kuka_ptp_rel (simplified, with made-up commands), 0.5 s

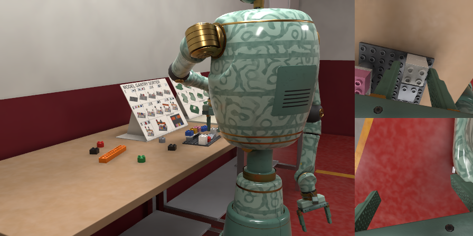R joints 7 21 -107 38 -151 28 -96, -33 -310 538, -26 -14 -96, 30 93 -21, 110. L joints 71 -7 -101 62 98 -87 -134, 424 -80 902, 1 0 -100, -80 -60 -1, 43. Torso joints 442. Base. Camera -1037 937 1301, 86 -48 -19, -49 -87 -1

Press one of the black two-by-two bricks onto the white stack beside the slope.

R: PTP_REL {A1 0.06, A2 0.09, A3 -0.02, A4 0.29, A5 -0.26, A6 0.24, A7 0.18}
L: PTP_REL {A1 6.21, A2 6.78, A3 -0.39, A4 11.84, A5 4.84, A6 -2.72, A7 10.90}
L: GRIP(45.5)
